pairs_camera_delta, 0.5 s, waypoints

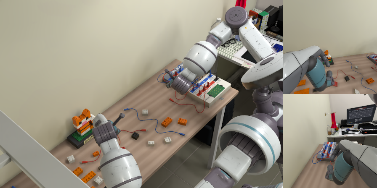R 175 -63 2117, -44 26 86, 72 -48 51, 7, tips 24 39 134, 26 77 135, 9 54 93. L -133 156 1718, 39 30 87, 74 45 -49, 6, tips 24 -39 133, 26 -77 135, 9 -54 93. Camera 1560, -1 -73 -68

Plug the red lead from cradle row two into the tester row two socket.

R: position x=+2 y=+23 z=+23 rotation rx=-0.4 ry=-0.2 rz=+0.3 grip=+1 thumb thumb_x=+0 thumb_y=-1 thumb_z=+0 index index_x=+0 index_y=+1 index_z=+0 middle middle_x=+0 middle_y=+0 middle_z=+0 | L: position x=+0 y=+0 z=+0 rotation rx=-0.4 ry=-0.1 rz=+0.6 grip=+1 thumb thumb_x=+0 thumb_y=+0 thumb_z=+0 index index_x=+0 index_y=+0 index_z=+0 middle middle_x=+0 middle_y=+0 middle_z=+0
